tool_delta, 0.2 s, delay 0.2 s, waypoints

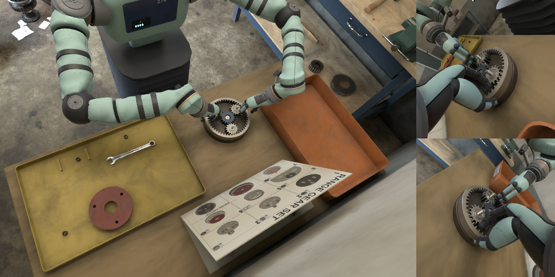R 101 836 466, -2 100 -1, 96 2 27, 19, tips 12 23 105, 19 53 105, 5 55 105. L 253 838 509, -1 100 0, 96 1 27, 19, tips 13 -24 104, 19 -56 105, 6 -55 105. Base. Camera 890, 11 90 42, 99 -12 0

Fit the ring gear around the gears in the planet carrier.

R500501485500500500503t500500500i501506501m500500500 L500500485500500500501t500500500i500498500m500500500 B500500500
